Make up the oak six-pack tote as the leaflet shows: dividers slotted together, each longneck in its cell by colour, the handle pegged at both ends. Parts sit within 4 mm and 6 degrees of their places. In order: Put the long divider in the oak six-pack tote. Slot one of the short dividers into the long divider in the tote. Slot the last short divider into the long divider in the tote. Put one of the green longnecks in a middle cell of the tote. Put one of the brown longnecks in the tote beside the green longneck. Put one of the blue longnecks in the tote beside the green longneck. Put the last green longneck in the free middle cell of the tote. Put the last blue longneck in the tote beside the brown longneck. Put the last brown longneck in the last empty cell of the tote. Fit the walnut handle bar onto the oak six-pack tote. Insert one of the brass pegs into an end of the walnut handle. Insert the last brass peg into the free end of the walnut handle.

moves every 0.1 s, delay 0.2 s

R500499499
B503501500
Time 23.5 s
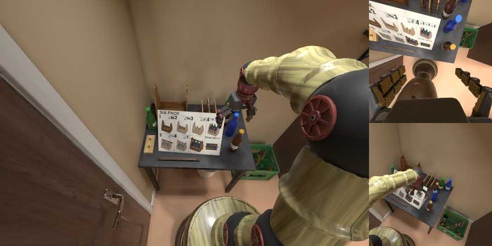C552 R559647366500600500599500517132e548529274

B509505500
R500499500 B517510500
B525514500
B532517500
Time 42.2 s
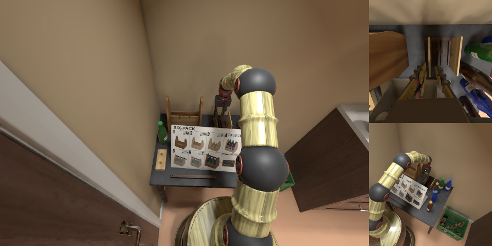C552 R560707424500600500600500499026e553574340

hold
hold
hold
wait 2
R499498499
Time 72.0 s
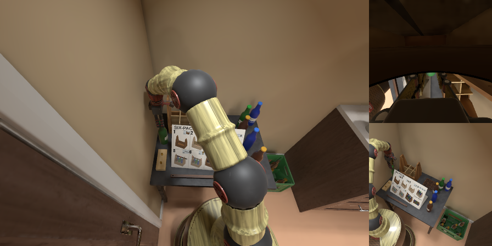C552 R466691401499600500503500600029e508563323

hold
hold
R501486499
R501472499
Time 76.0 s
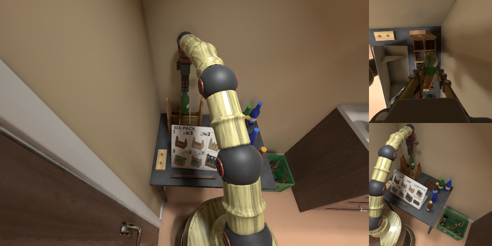C552 R503658444499600500503500600028e526572341

hold
hold
hold
hold
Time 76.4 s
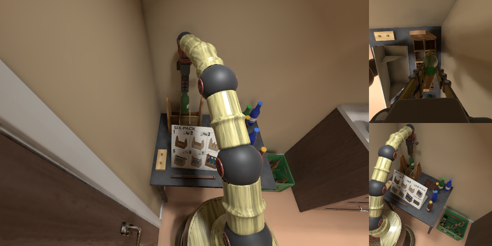C552 R503659444499600500503500600028e526572341

R502501499
R502506499
R502509499
R502509499
R502514498
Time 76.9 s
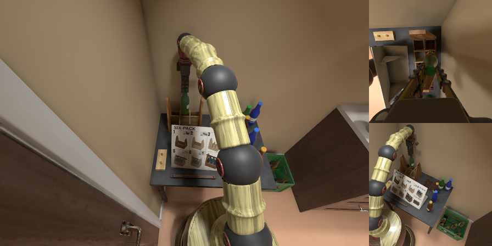C552 R503660444499600500503500600029e526572341

R501521498
R501529498
R501532499
R502533498
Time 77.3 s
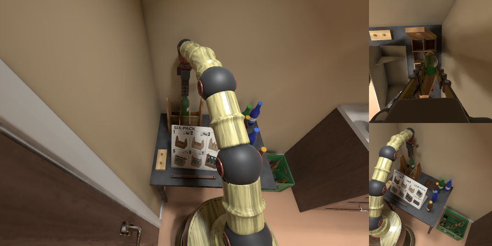C552 R503668444499600500503500600029e526575342

R502530498
R502522498
R501514498500500500517
R501506498
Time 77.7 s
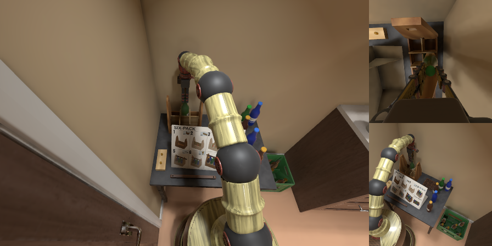C552 R503684444499600500503500600029e526580345

hold
hold
hold
hold
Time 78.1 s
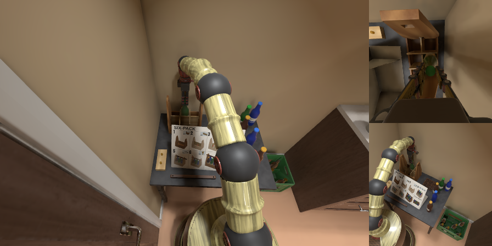C552 R503688444499600501503499600029e525582346

hold
hold
hold
hold
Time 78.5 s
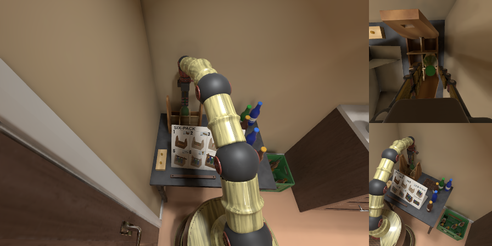C552 R503688444499600500503500600046e525582346

R501486499
R502473499
R505459498
R511454495500500500503
R521455492
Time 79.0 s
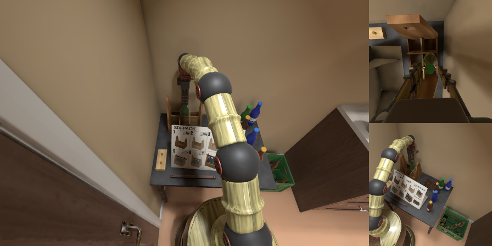C552 R503683444499600501503499600046e526580345

R532464488499500500507
R542477486
R549487484500500500510
R551493483
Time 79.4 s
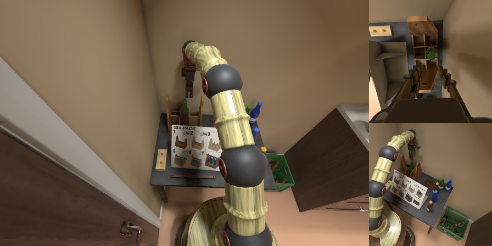C552 R512666441499600501503499600046e530570340

R552494482
R552496482
R551498482
R551499483
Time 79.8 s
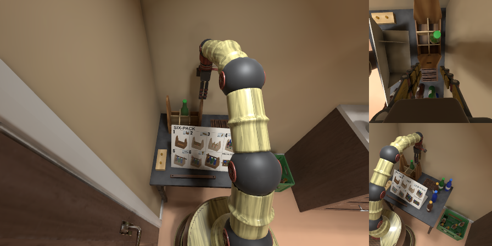C552 R532662435499600501503499600056e540561333

R551500483499500499500
R551502482
R550503482
R550506482
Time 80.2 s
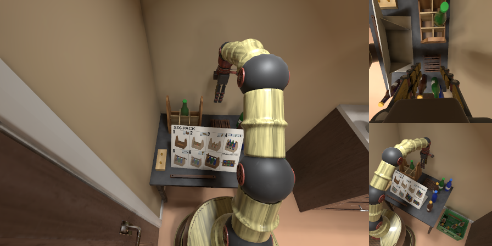C552 R554662427499600501503499600056e550556328

R549508482
R548511482
R547513482
R546515482
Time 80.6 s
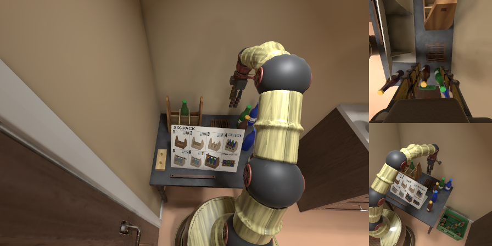C552 R576666420499600500503500600056e559555324

R542515483
R532517486
R521519490
R509517495
